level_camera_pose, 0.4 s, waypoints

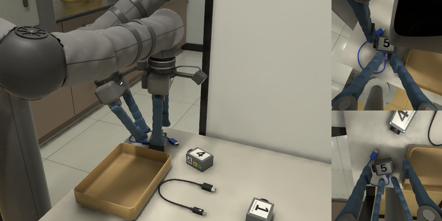R -15 417 723, -3 100 1, -17 0 -99, 78. L -65 433 736, 47 88 -8, -16 0 -99, 18. Camera 476, 0 45 89, 100 1 0
R496604431497600501483500401078 L484608434547588492484500401018

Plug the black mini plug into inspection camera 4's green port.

R508602393499600501465500406078 L505603423536590475443500418018
